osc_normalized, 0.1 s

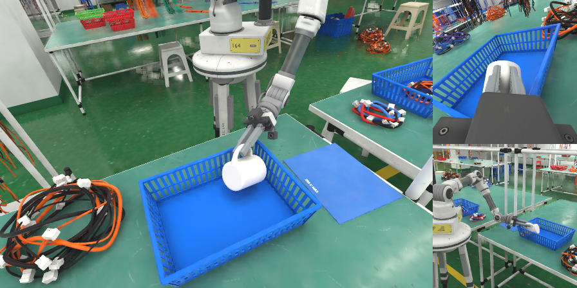R 574 205 113, 96 -24 -17, -29 -87 -41, 14. Camera 1003 325 510, -71 -31 -64, -33 94 -8

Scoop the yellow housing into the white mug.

[-0.019, 0.014, -0.001, -0.017, 0.012, 0.019, 1.00]
